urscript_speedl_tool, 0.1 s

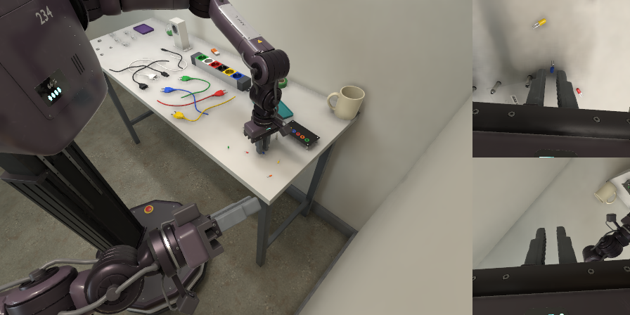R 4 352 193, 86 4 51, -36 76 55, 15. L 57 597 536, -1 100 0, -85 -1 -52, 15. Camera 1416, -4 77 64, 100 5 0

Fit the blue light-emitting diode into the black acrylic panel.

speedl(in_tool([0.000, 0.000, 0.000, 0.00, 0.00, 0.00]), a=5) # right
rq_move(221) # right
speedl(in_tool([0.000, 0.000, 0.010, 0.00, 0.00, 0.00]), a=5) # left
rq_move(221) # left
